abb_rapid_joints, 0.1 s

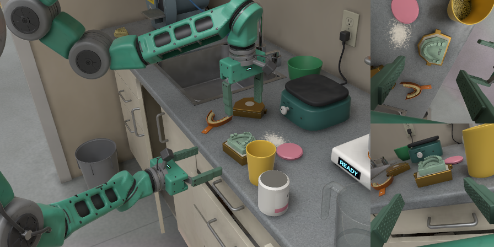R joints -72 -25 23 65 53 47 113, 283 172 31, 81 58 -11, 58 -81 0, 104. L joints 2 -39 73 73 130 135 74, 391 247 159, 0 0 -100, -81 -59 0, 88. Torso joints 647. Base. Camera 350 -695 709, -11 84 -54, 99 7 -9
T_ROB_R: MoveAbsJ [-71.9,-25.1,23.0,65.3,53.3,46.9,112.9], vmax, fine, tool0;
T_ROB_R: g_MoveTo 104.0;
T_ROB_L: MoveAbsJ [1.6,-39.2,72.8,72.9,129.8,134.8,74.2], vmax, fine, tool0;
T_ROB_L: g_MoveTo 88.2;
Set_torso [647.5];
Set_base [0.0,0.0,0.0];

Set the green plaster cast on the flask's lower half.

T_ROB_R: MoveAbsJ [-71.9,-25.1,23.0,65.3,53.4,46.9,112.8], vmax, fine, tool0;
T_ROB_L: MoveAbsJ [1.6,-39.2,73.4,72.5,129.2,135.7,73.5], vmax, fine, tool0;
Set_base [0.0,0.1,0.0];
